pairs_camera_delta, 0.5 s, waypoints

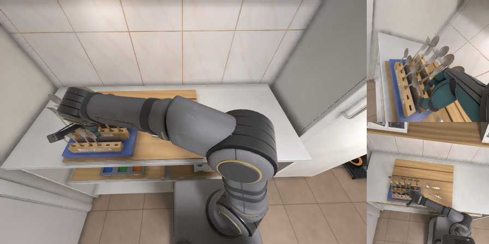R -289 32 484, -5 67 74, -57 -63 53, 12, tips 12 22 104, 13 56 105, 5 37 62. Base. Head -2 53. Camera 595, 0 -60 -80

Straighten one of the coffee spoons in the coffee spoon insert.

position x=-26 y=-6 z=+0 rotation rx=-0.3 ry=+9.2 rz=+24.0 grip=+1 thumb thumb_x=+0 thumb_y=-1 thumb_z=+0 index index_x=+0 index_y=+0 index_z=+0 middle middle_x=+0 middle_y=+0 middle_z=+0 | base forward=+0 left=+0 turn_left=+0.0
